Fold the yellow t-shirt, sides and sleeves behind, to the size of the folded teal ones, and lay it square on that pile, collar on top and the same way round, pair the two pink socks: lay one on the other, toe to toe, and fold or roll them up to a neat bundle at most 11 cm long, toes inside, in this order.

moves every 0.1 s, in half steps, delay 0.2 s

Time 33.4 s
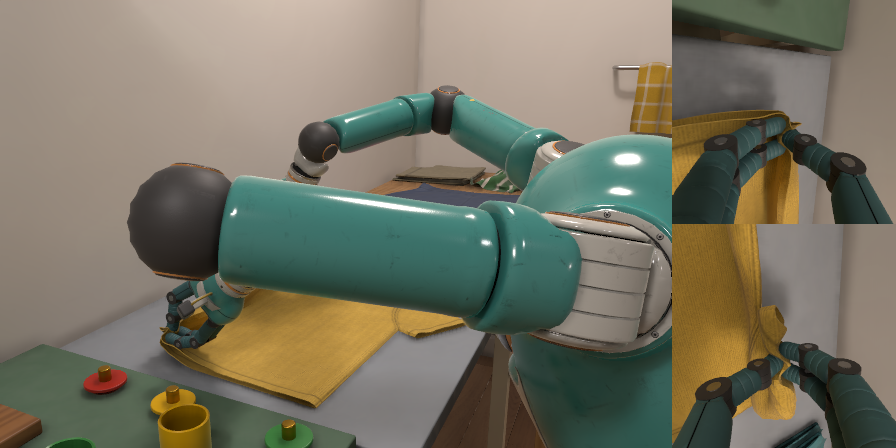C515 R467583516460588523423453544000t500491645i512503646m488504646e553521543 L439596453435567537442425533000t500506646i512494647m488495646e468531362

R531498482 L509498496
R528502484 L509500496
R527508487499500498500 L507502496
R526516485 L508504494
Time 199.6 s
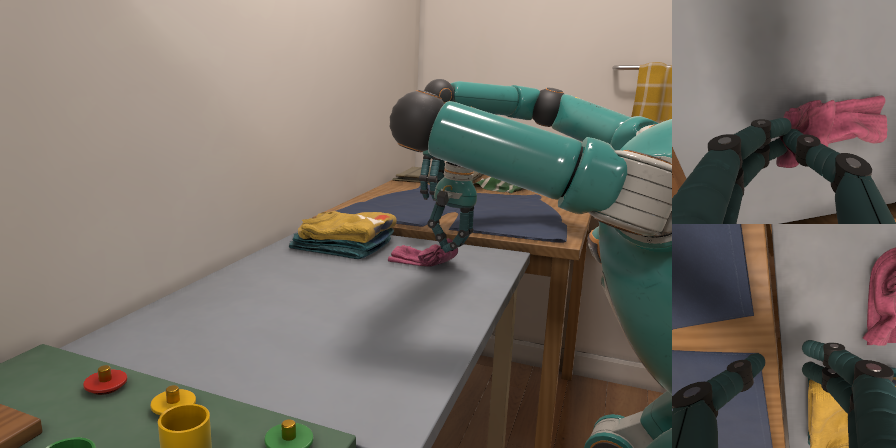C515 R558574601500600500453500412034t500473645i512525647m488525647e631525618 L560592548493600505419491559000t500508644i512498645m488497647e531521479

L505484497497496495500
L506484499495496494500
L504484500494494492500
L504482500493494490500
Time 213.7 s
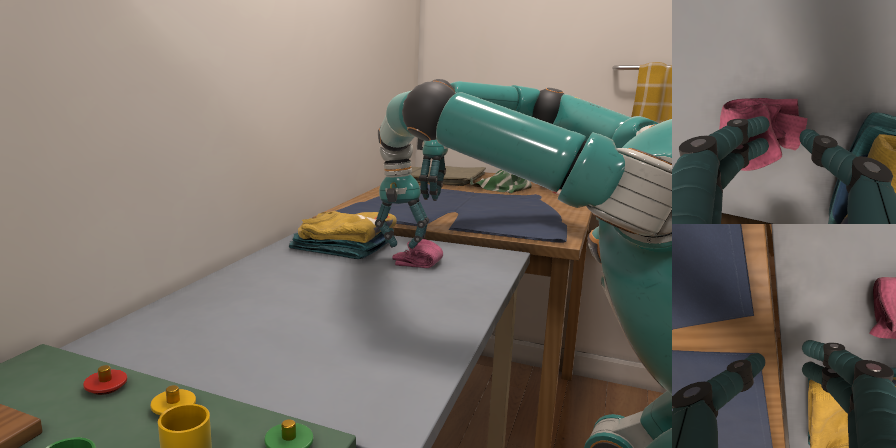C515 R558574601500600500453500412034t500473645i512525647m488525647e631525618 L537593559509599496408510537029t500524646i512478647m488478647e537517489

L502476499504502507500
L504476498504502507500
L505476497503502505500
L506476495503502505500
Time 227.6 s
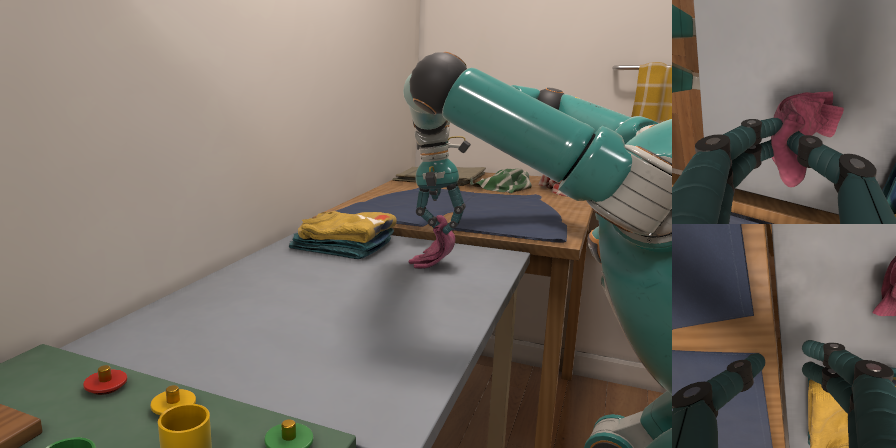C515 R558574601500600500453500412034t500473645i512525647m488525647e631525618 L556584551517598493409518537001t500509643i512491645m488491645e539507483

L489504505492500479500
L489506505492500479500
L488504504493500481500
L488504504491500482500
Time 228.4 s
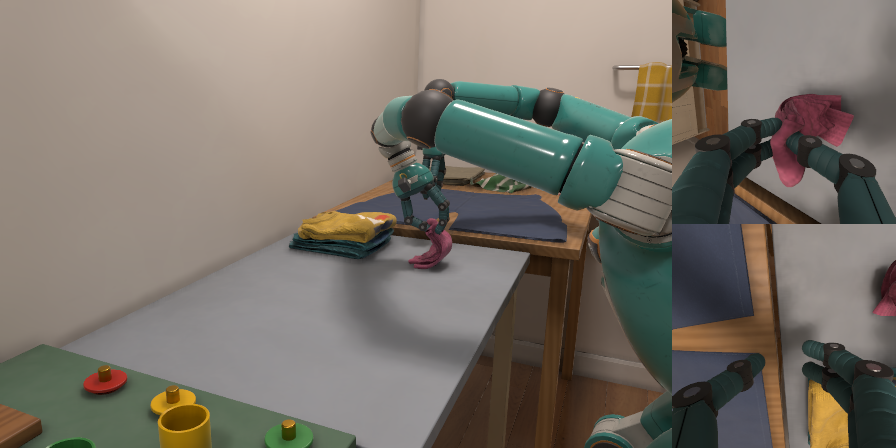C515 R558574601500600500453500412034t500473645i512525647m488525647e631525618 L552585553545587481419549532001t500508643i512491645m488490645e536521491

L489506505494500483500
L488508504493500486500
L488508504494500487500
L490508503496500488500
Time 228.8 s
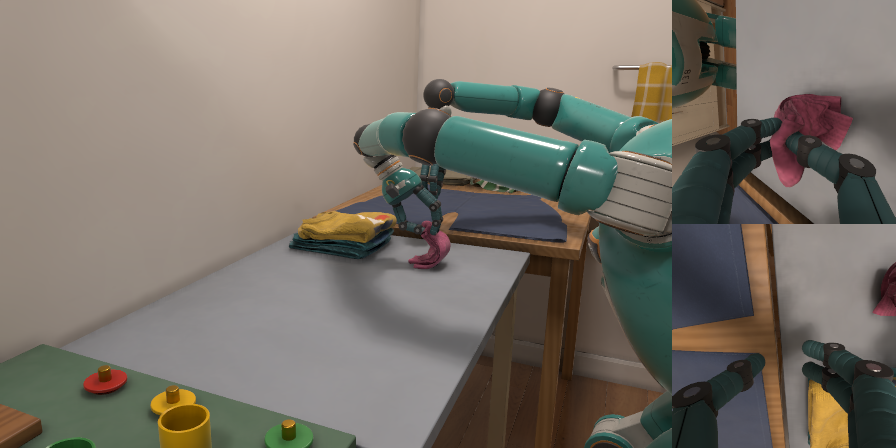C515 R558574601500600500453500412034t500473645i512525647m488525647e631525618 L549587554556580477426561530001t500508643i512490645m488490646e538529496

L495506503498500492500
L498502501498500496500
hold
hold
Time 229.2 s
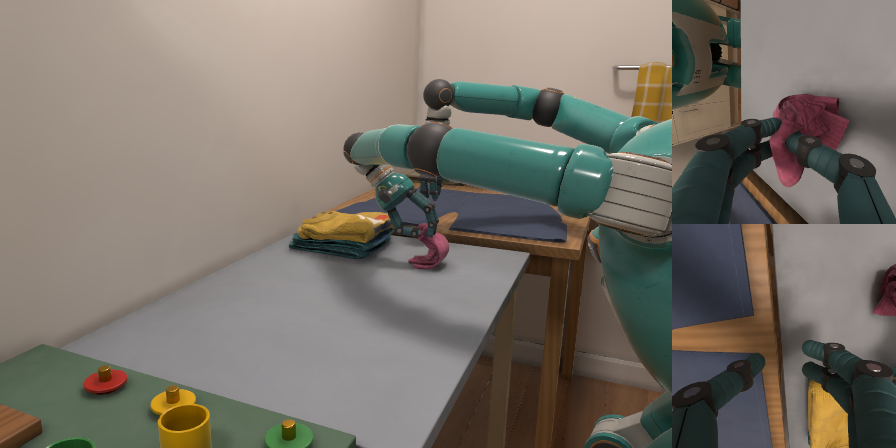C515 R558574601500600500453500412034t500473645i512525647m488525647e631525618 L548588555562575475431566528001t500508642i512490645m488490646e540535500

L498502501
L495502503499500498500
L490504503
L488506504499500498500
L488506504
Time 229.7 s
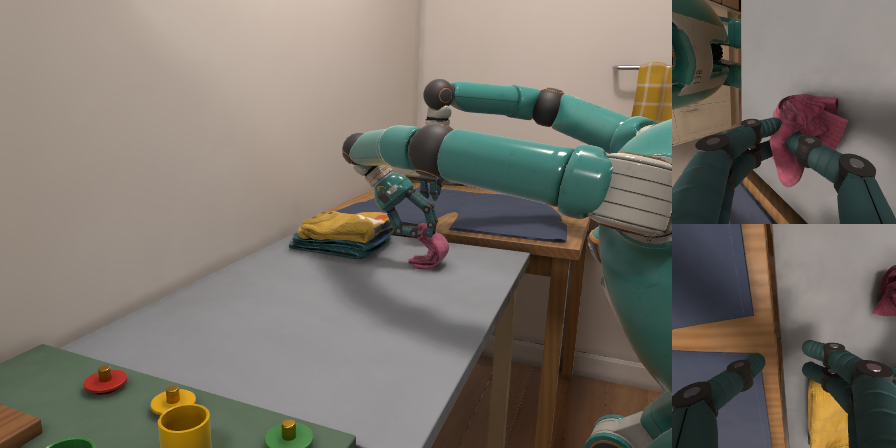C515 R558574600500600500453500412034t500473645i512525647m488525647e631525618 L547588555562574475431567528001t500508642i512490645m488490646e541536502

L491506504499500498500
L490506503
L490508503500500500500
L492508502
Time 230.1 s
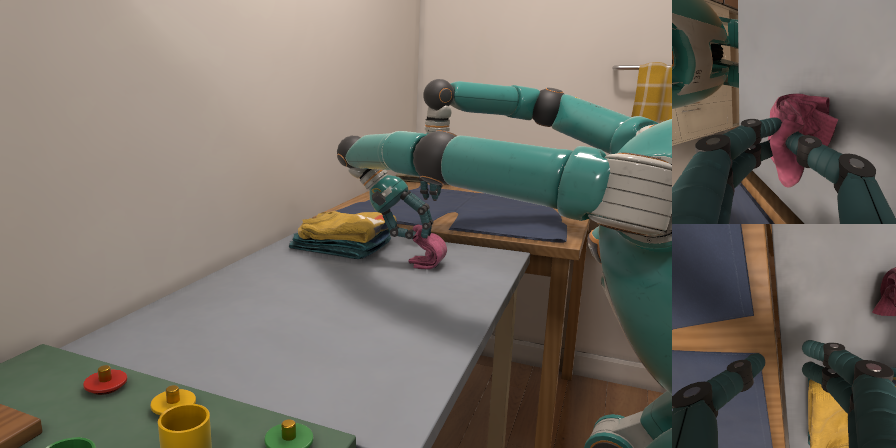C515 R558574601500600500453500412034t500473645i512525647m488525647e631525618 L545589556563573474432568527001t500508642i512490645m488490646e544540506

L493508504501500502500e518504514
L493506504502500504500e513500514
L491506504503500505500
L494506501
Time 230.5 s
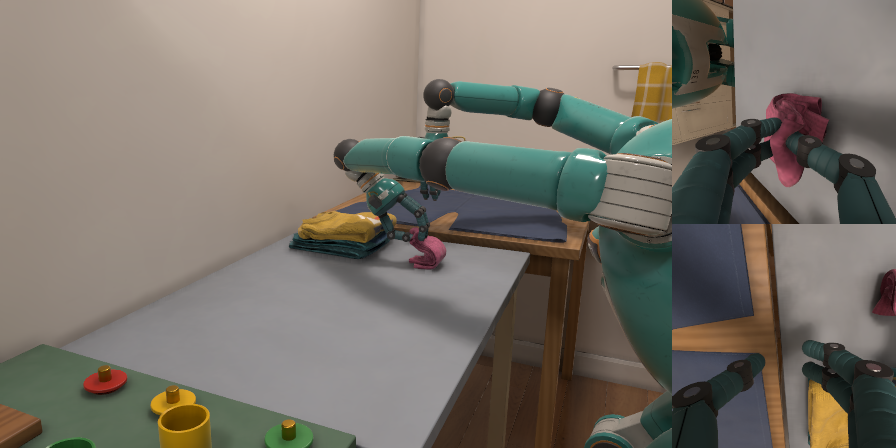C515 R558574600500600500453500412034t500473645i512525647m488525647e631525618 L543591556563573474432568527001t500508642i512490645m488490646e548543509

L496506500501500502500
hold
L500502500
hold
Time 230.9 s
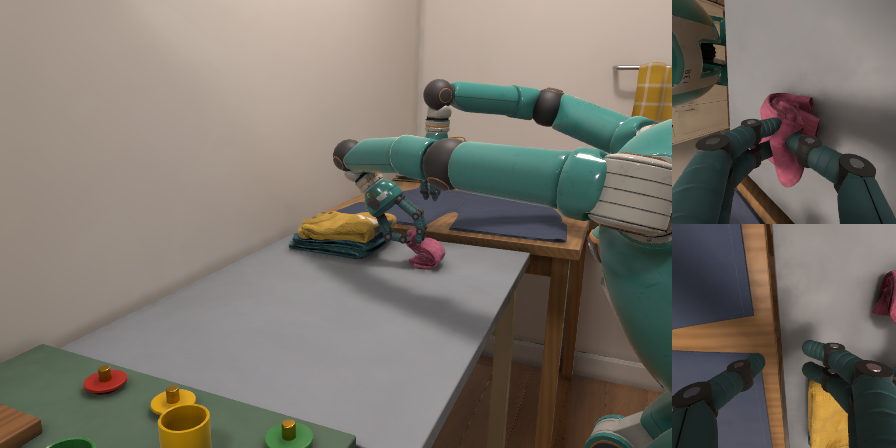C515 R558574601500600500453500412034t500473645i512525647m488525647e631525618 L542592556561575475430566528001t500508642i512490645m488490646e549543510

hold
L500502500501502502500
L500504500
L499506498502502504500
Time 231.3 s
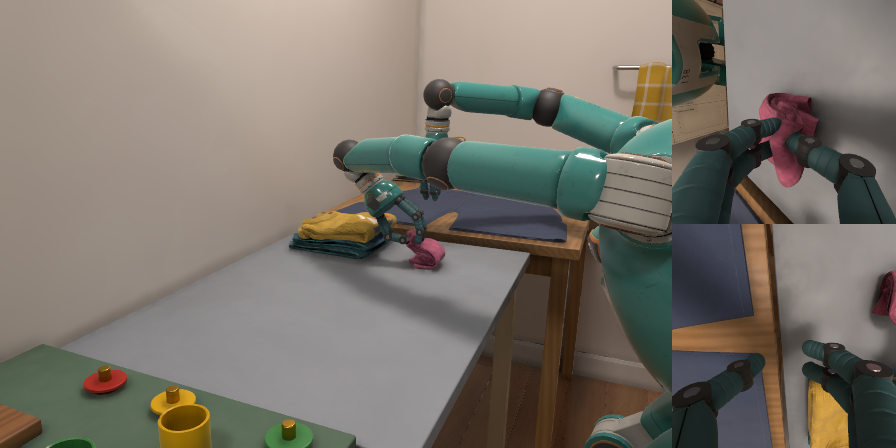C515 R558574601500600500453500412034t500473645i512525647m488525647e631525618 L542593556561575476430566528001t500508642i512490645m488490646e548543510

L501510497502502504500
L499510498503502505500
L500510500503502505500
L502508499502502504500
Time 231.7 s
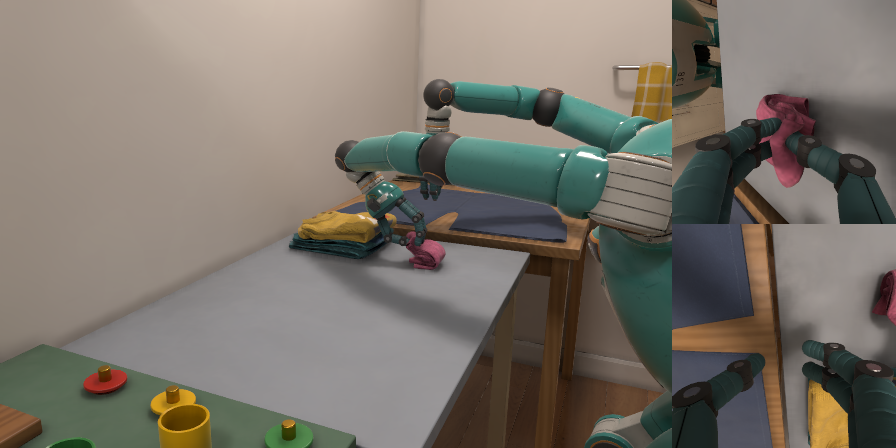C515 R558574601500600500453500412034t500473645i512525647m488525647e631525618 L542594556559577475429564530001t500508642i512490645m488490646e546540507

L504508498502502504500
L502506499502502504500
L500504500
L500504500
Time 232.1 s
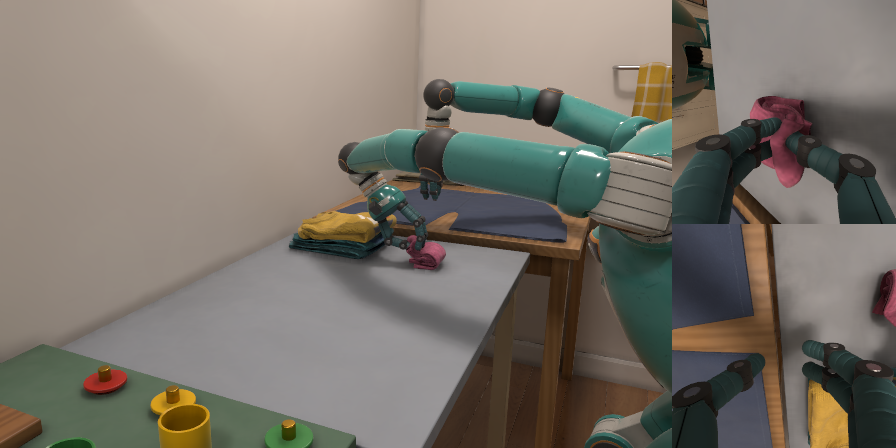C515 R558574601500600500453500412034t500473645i512525647m488525647e631525618 L542596556556579476428561532001t500508642i512490645m488490646e544537505

hold
hold
hold
L498500501503500510500t500482490i500516492m500516492
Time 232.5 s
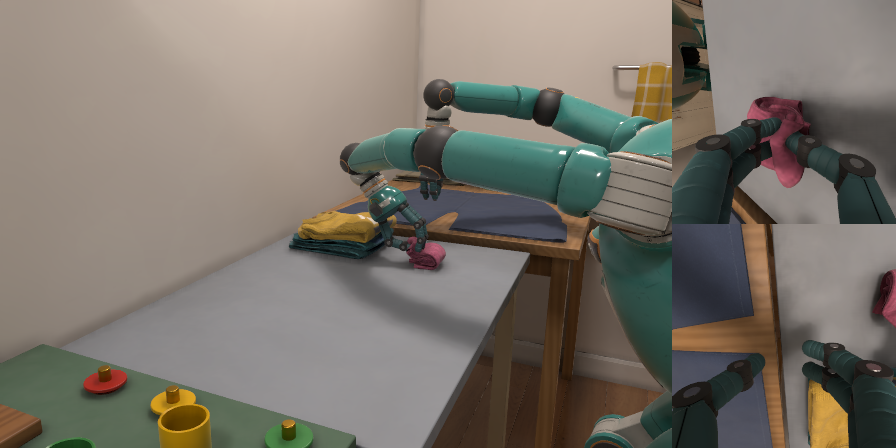C515 R558574601500600500453500412034t500473645i512525647m488525647e631525618 L542597556555580476427560532001t500508643i512490645m488490646e544537505

L496502502506500517500t500497497i500502497m500503497
L496500500509500518500t500515502i500486501m500487501
L496500500509500518500t500522503i500481501m500481501
L496500502507500519500t500523503i500480502m500480501
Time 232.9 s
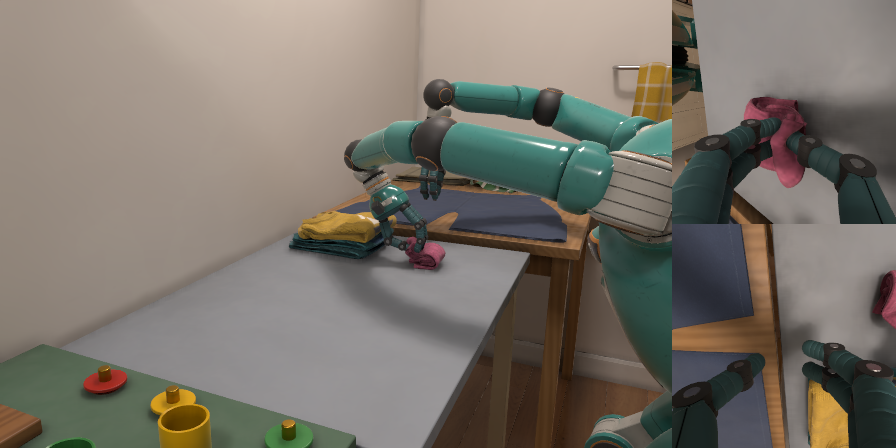C515 R558574601500600500453500412034t500473645i512525647m488525647e631525618 L542597556549584478423554534003t500509642i512490645m488489645e542533503

L496500502507500519500t500513502i500489501m500488501
L496498502509500518500t500504500m500496500
L494496501509500518500e500462487
L496498502506500517500t500499500
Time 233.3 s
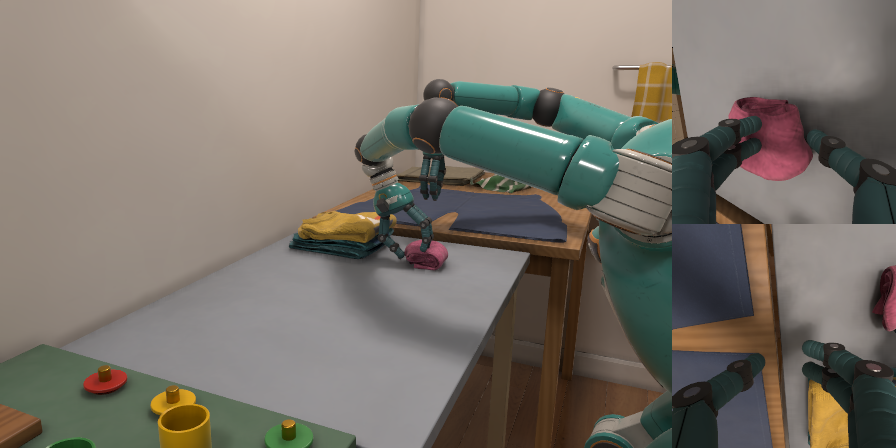C515 R558574601500600500453500412034t500473645i512525647m488525647e631525618 L541597556537591483416540537044t500531646i512471647m488470647e541525498

L496496502507500519500
L496496502509500518500
L496496502508500516500
L496496502505500511500
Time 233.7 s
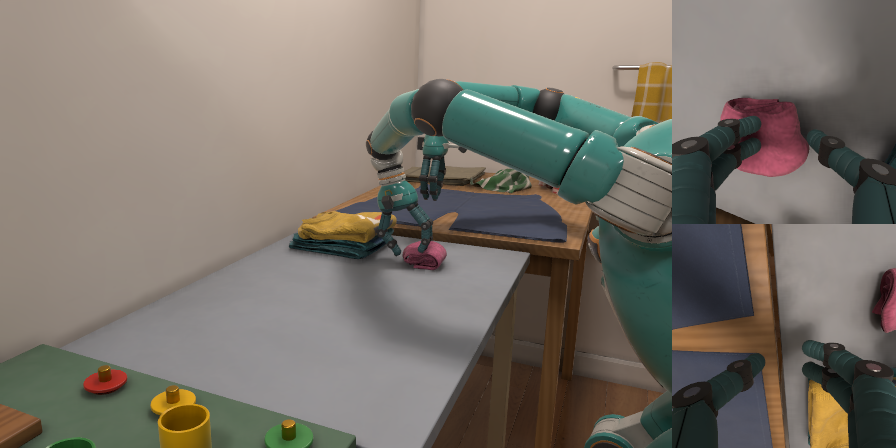C515 R558574601500600500453500412034t500473645i512525647m488525647e631525618 L539597557524596489412527539043t500530646i512471647m488470646e541517495

L498492501504502507500
L498490501501500506500
L498484501501500506500
L500480500504502507500
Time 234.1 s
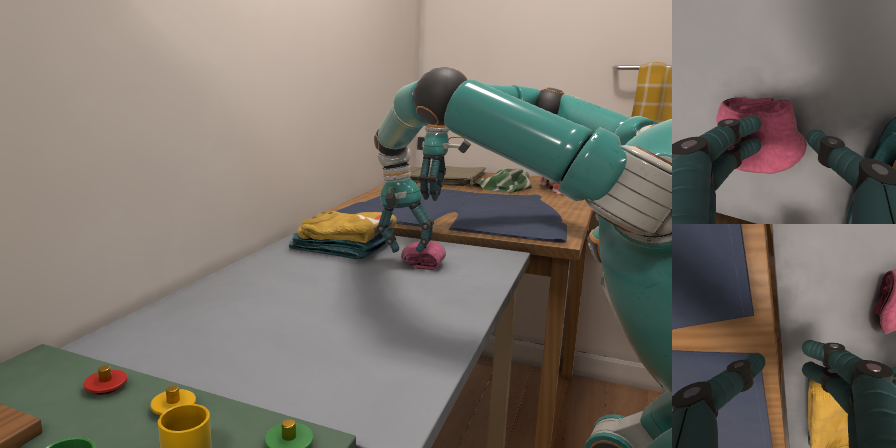C515 R558574601500600500453500412034t500473645i512525647m488525647e631525618 L539596557517598493410518540043t500530646i512471647m488470646e541512493

L500478500504502509500
L500478500504500509500
L500478500504500507500
L499478498503502505500e501486488
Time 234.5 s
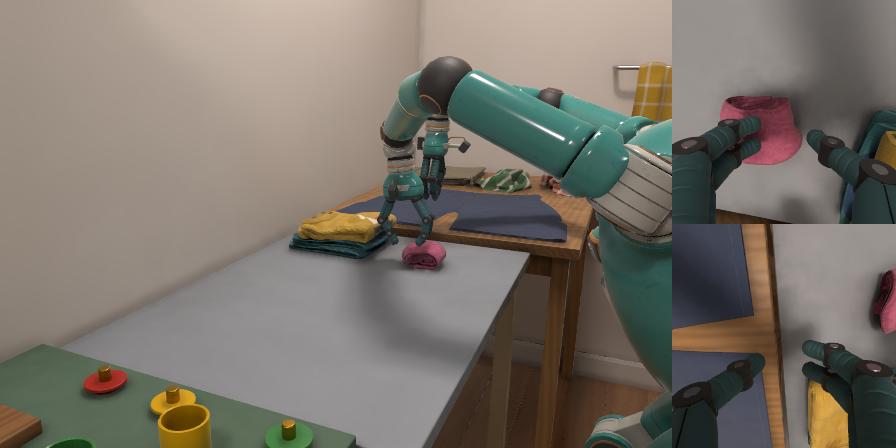C515 R558574600500600500453500412034t500473645i512525647m488525647e631525618 L539591557511599495410512541043t500530646i512471647m488470646e543508491

L499478498503502505500e496492488
L501478497503502505500e498490487
L503476496503502505500
L504476494502502504500
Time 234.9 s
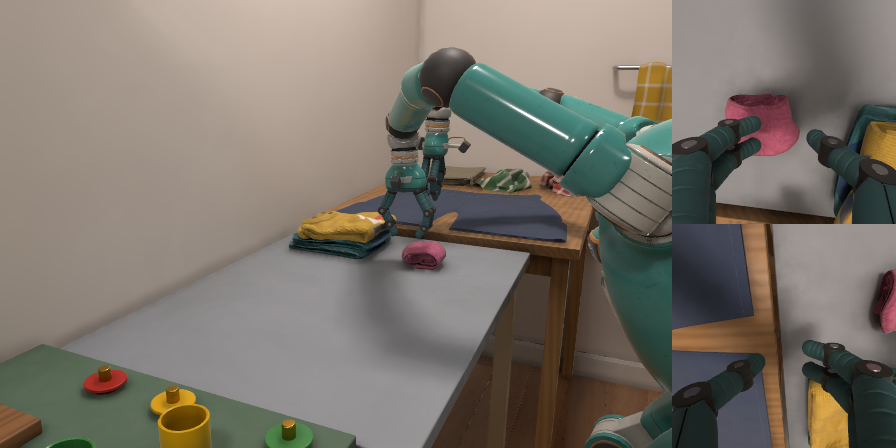C515 R558574601500600500453500412034t500473645i512525647m488525647e631525618 L538587557506600497410507542043t500530646i512471647m488470646e543505489

L505476488502502504500e495488480
L505476484502502504500e489492474
L506478479502502504500e494486474
L508478476502502504500e498482472
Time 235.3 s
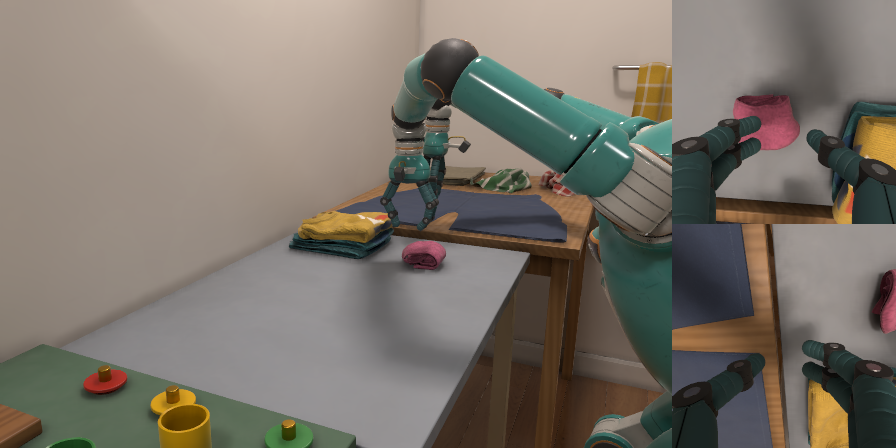C515 R558574601500600500453500412034t500473645i512525647m488525647e631525618 L539581555503600499410503544043t500530646i512471647m488470646e543502485

L512476474502504504500e494486470
L513476471e489494468
L510476471499504503500e491492469
L511478472
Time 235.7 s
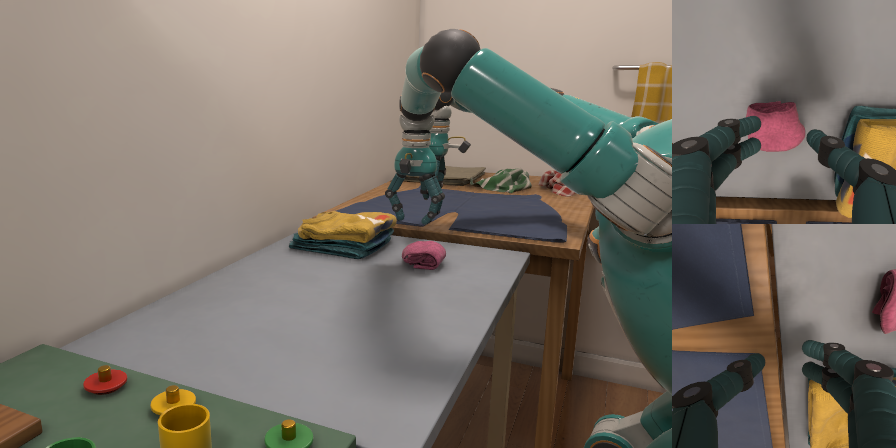C515 R558574601500600500453500412034t500473645i512525647m488525647e631525618 L541577550500600500411500546043t500530646i512471647m488470646e542499479

L513482476500504500500e494494474
L508488480e489502478
L504492485e490506485
Le495504494
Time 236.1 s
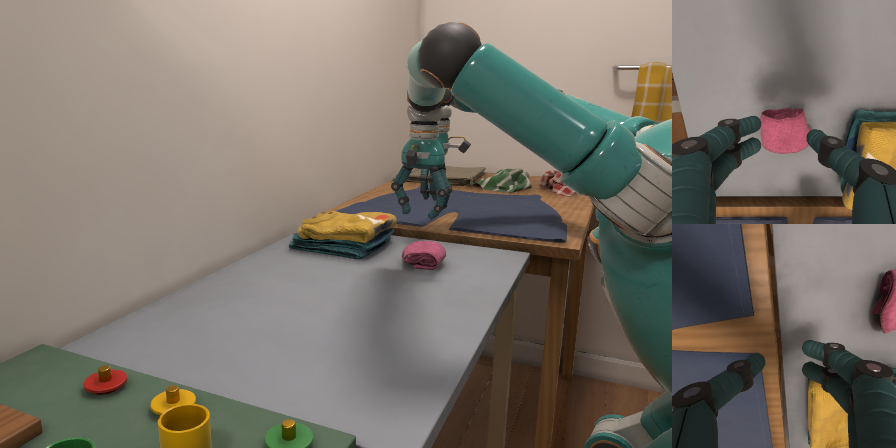C515 R558574601500600500453500412034t500473645i512525647m488525647e631525618 L543572544499600500412499548043t500530646i512471647m488470646e540497472

hold
hold
L500500500
Lt500504500i500496500m500496500
L501500502t500513500i500487500m500488500
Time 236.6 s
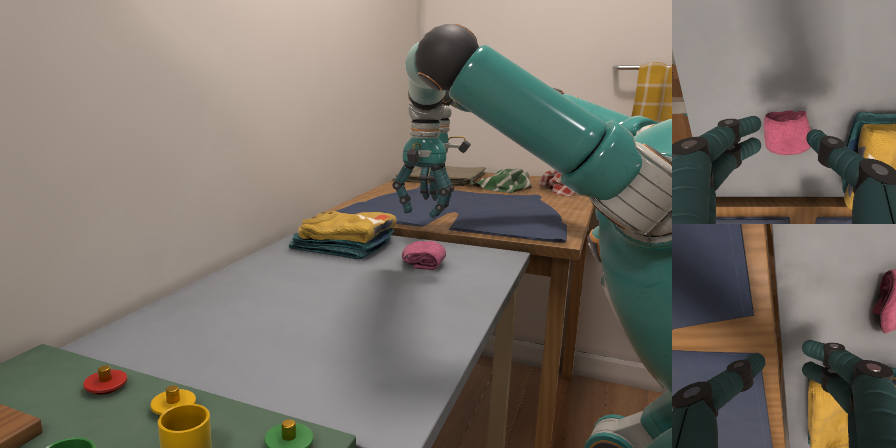C515 R558574601500600500453500412034t500473645i512525647m488525647e631525618 L544571543500600500412500548043t500530646i512471647m488470646e539497470

L502500504500502500500t500521500i500480500m500480500
L501500506t500526500i500474500m500474500
L502502508t500525500i500475500m500472500
L504504512500502500500t500519500i500480500
L503504514t500512499i500488499m500488499
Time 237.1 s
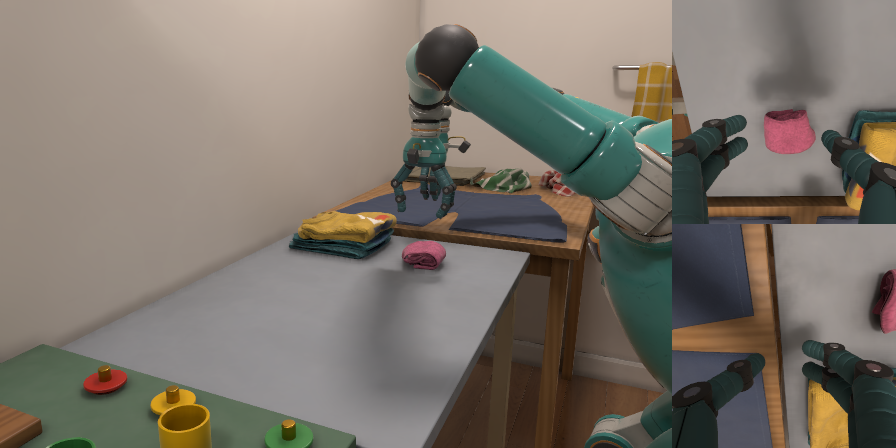C515 R558574601500600500453500412034t500473645i512525647m488525647e631525618 L544571544500600500413500549079t500549646i512453647m488453647e539498471

L503506514500502500500t500506499i500494499
L503508516500502500500
L503508516501504502500m500499500
L502510517501504502500
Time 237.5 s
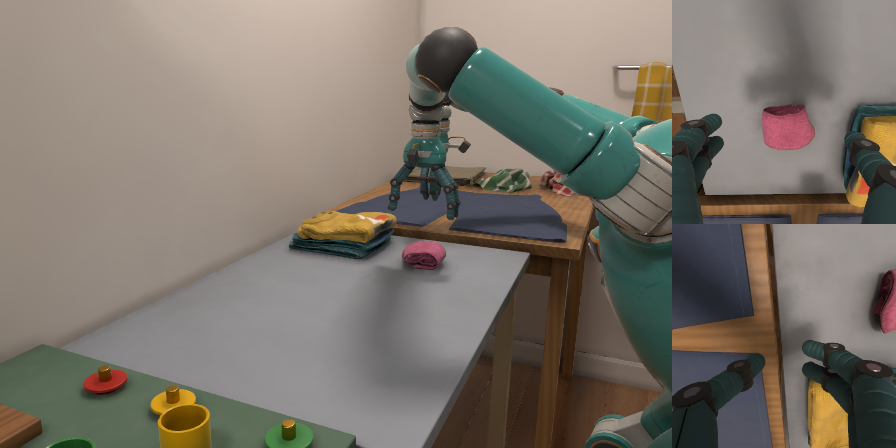C515 R558574601500600500453500412034t500473645i512525647m488525647e631525618 L544572546500600500413500550118t500568646i512433647m488433647e539498474

L502512517
L503512516500502500500
L503514516500504500500
L503516514500504500500
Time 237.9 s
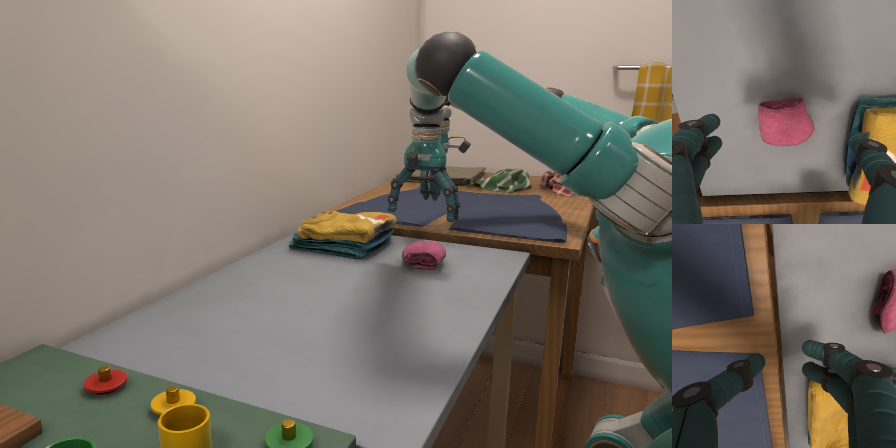C515 R558574601500600500453500412034t500473645i512525647m488525647e631525618 L545574550499600500415499552120t500569645i512432646m488432646e540500477

L502516513500504500500
L504516512
L503518510501504502500
L502518508
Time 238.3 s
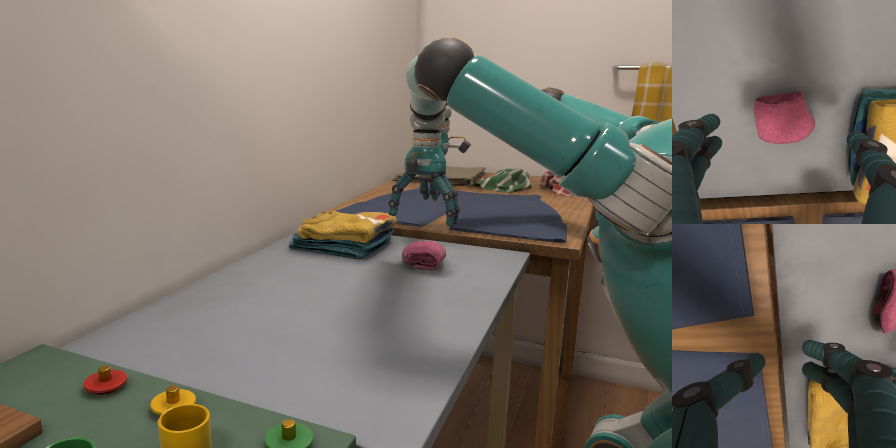C515 R558574601500600500453500412034t500473645i512525647m488525647e631525618 L546578553499600500416499554120t500569645i512432646m488432647e540502481

L502520508500504500500
L502520508
L501520506500502500500
L500518504500504500500
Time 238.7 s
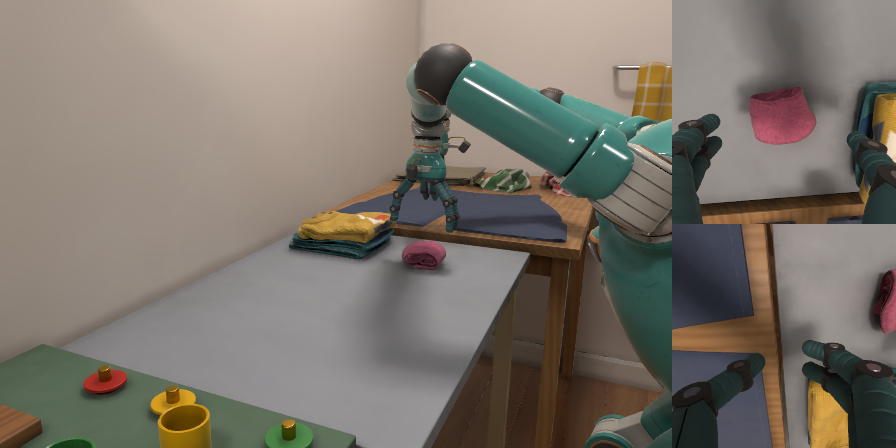C515 R558574601500600500453500412034t500473645i512525647m488525647e631525618 L546582555499600500418499557120t500569645i512432646m488432647e540504483

L500520504
L502518504500502500500
L501516502501502502500
L501514502
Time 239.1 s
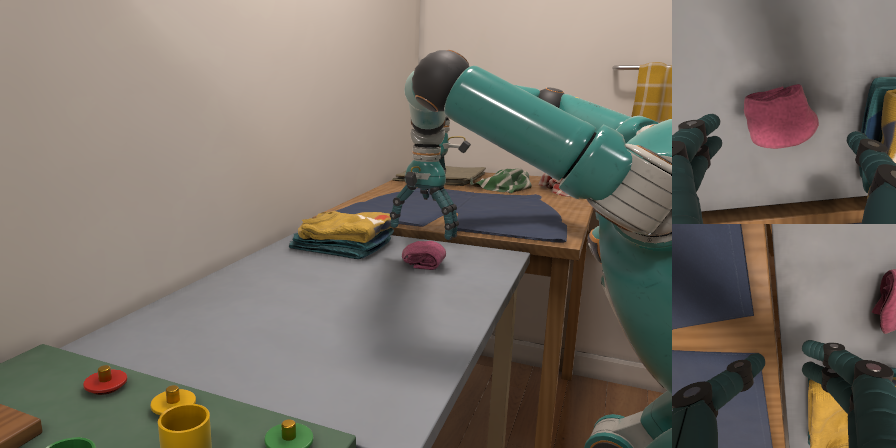C515 R558574601500600500453500412034t500473645i512525647m488525647e631525618 L547586556499600500419499558120t500569645i512432646m488432647e540506485

L500512500500502500500
L500510500
L500508500500502500500
L500506500
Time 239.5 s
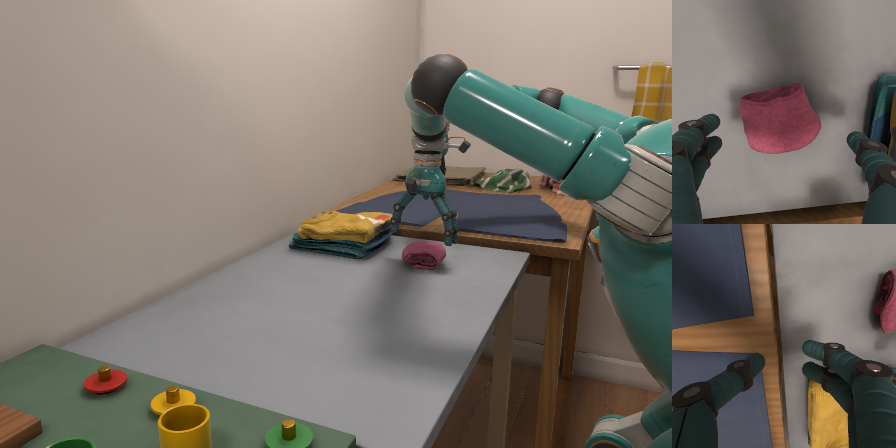C515 R558574601500600500453500412034t500473645i512525647m488525647e631525618 L547589557498600501420498559120t500569645i512432646m488432647e539508486

hold
hold
hold
L500504500
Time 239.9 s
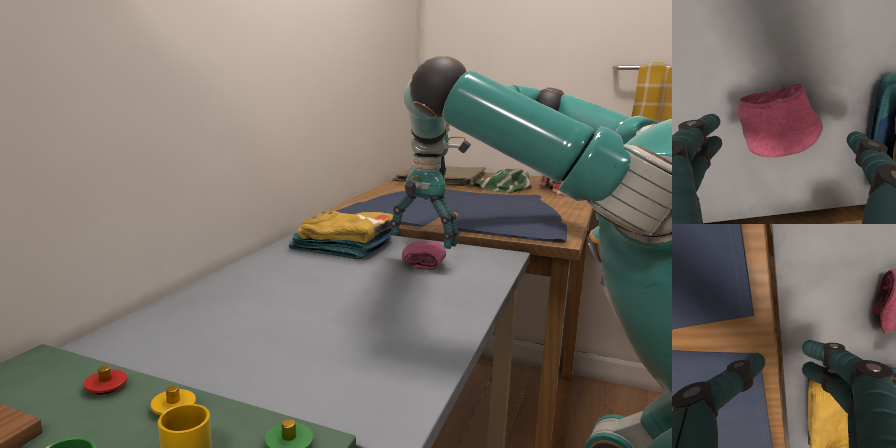C515 R558574601500600500453500412034t500473645i512525647m488525647e631525618 L547590557498600501420498560120t500569645i512432646m488432647e539508486

L500508500
L501516502
L501520502502500499500
L500522500
L500520500
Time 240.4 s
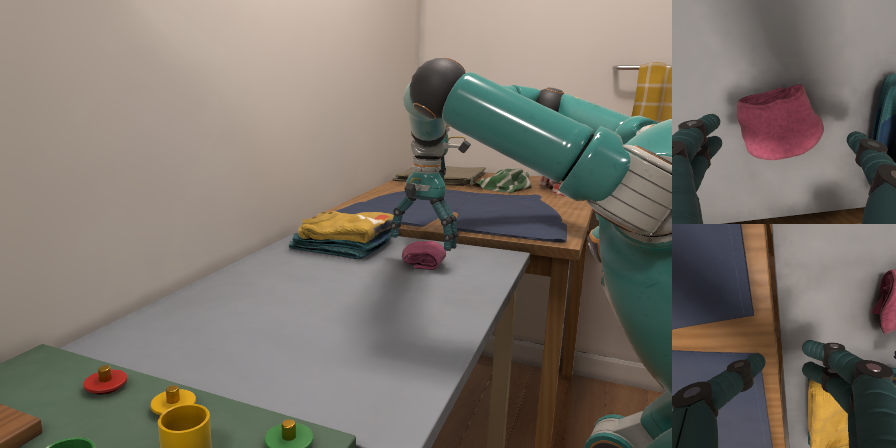C515 R558574601500600500453500412034t500473645i512525647m488525647e631525618 L547592557498600501420498560120t500569645i512432646m488432647e539509486

L501522502
L501520502
L500516500
L500512500
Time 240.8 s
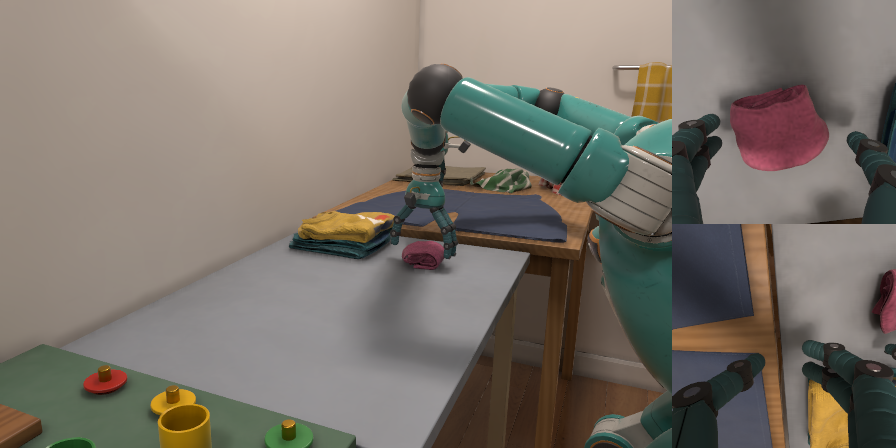C515 R558574601500600500453500412034t500473645i512525647m488525647e631525618 L547596557499600501420498560120t500569645i512432646m488432647e538512487

hold
L500502500
hold
hold
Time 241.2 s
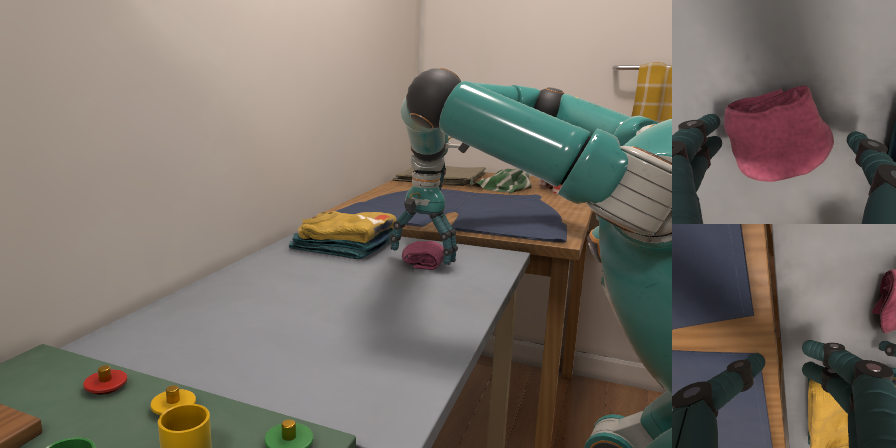C515 R558574601500600500453500412034t500473645i512525647m488525647e631525618 L547599557499600501420498560120t500569645i512432646m488432647e538513488

Lt500491501i500511501m500511501
hold
Lt500491501i500511501m500510501
Lt500492501i500509500m500509500
Lt500493500i500508499m500508499
Lt500493499m500507499
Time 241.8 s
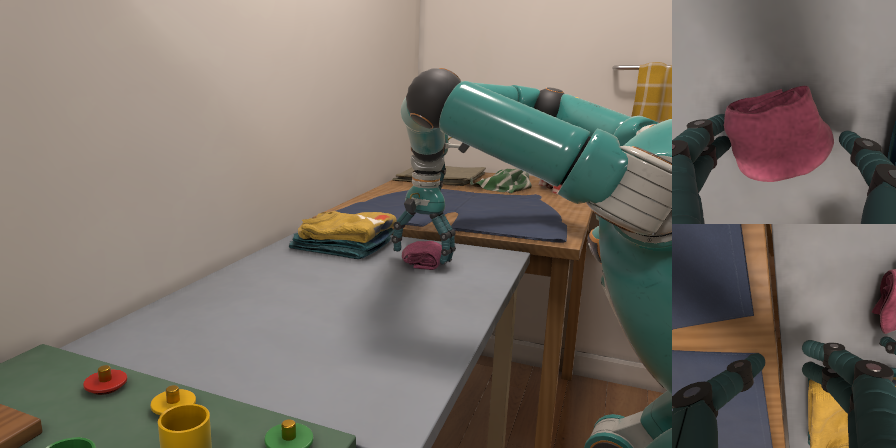C515 R558574601500600500453500412034t500473645i512525647m488525647e631525618 L547599557499600501420498560102t500561646i512442647m488442647e538513488

Lt500494499
Lt500496499
hold
hold
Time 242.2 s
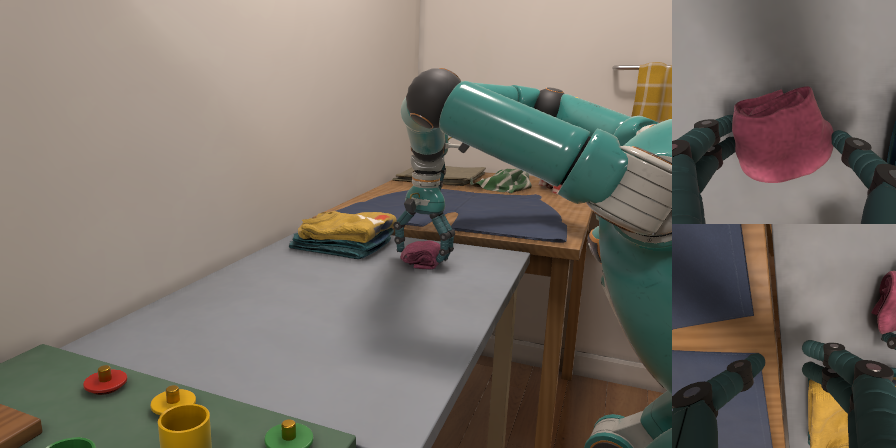C515 R558574601500600500453500412034t500473645i512525647m488525647e631525618 L547599557499600501420498560086t500553646i512450646m488450647e538513488

hold
hold
L500502500499500498500
L500504500497500495500
L500504500495500494500
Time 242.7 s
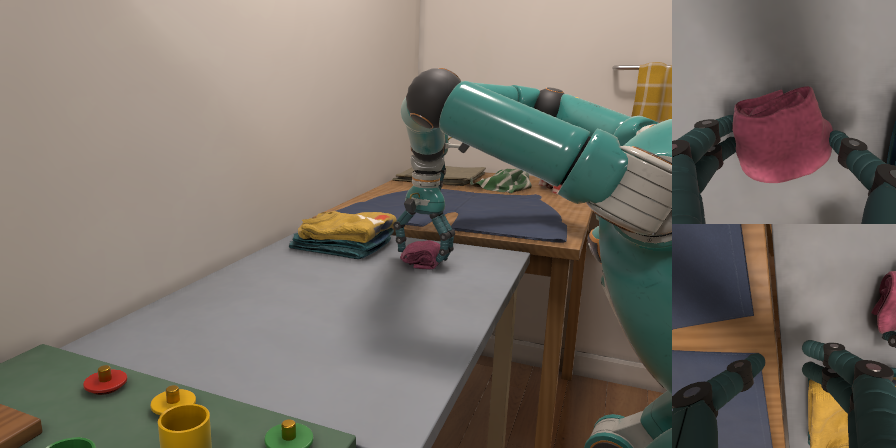C515 R558574601500600500453500412034t500473645i512525647m488525647e631525618 L547599557499600501420498560083t500551645i512450646m488450647e538513488

L500502500495500494500
hold
hold
hold
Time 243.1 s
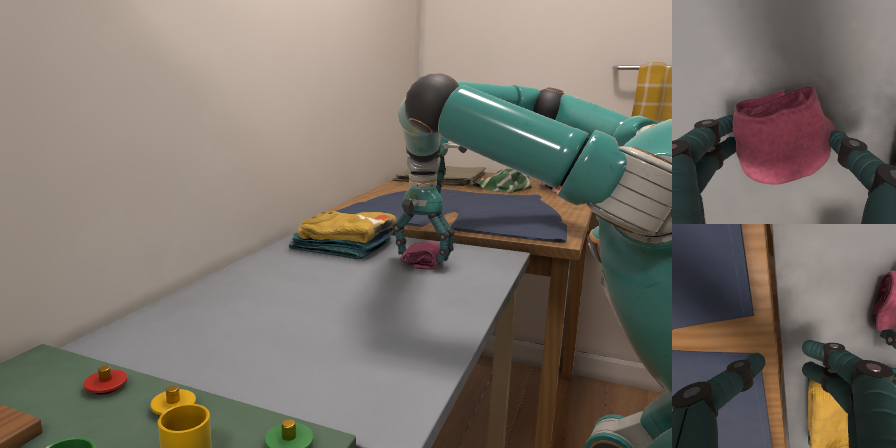C515 R558574601500600500453500412034t500473645i512525647m488525647e631525618 L547600557503600498420504560083t500551645i512450646m488450647e538515489

Lt500487500
hold
hold
Lt500495500
hold
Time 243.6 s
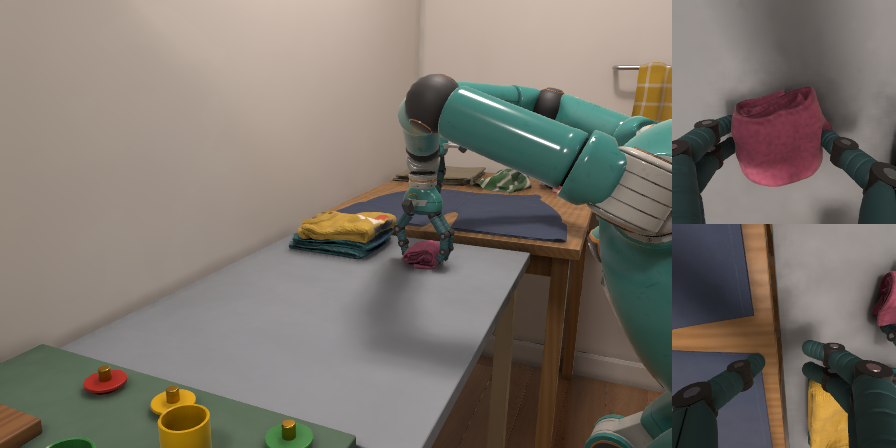C515 R558574601500600500453500412034t500473645i512525647m488525647e631525618 L547600557503600498420504560073t500540645i512450646m488450647e538515489

hold
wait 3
L498502501496500497500
L498504501496500495500
L500504500495500494500
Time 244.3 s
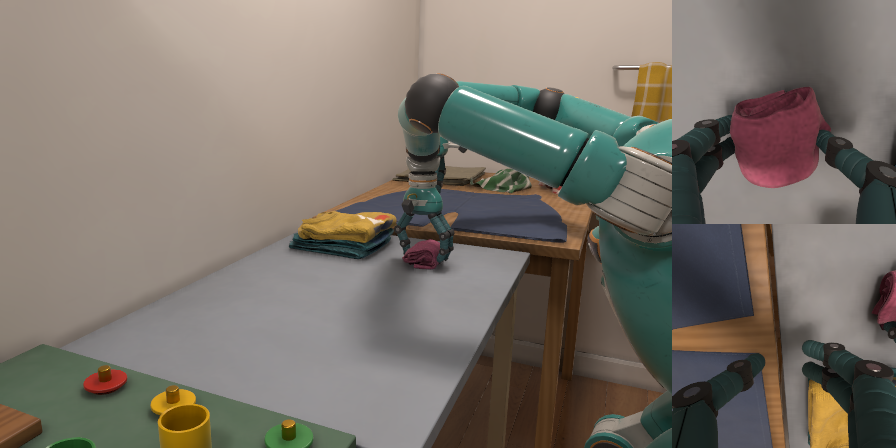C515 R558574601500600500453500412034t500473645i512525647m488525647e631525618 L547600557503600498420504560070t500538645i512450646m488450647e537515489

L500504500496500495500
L500502500498500496500
L500500500499500498500
L500500500
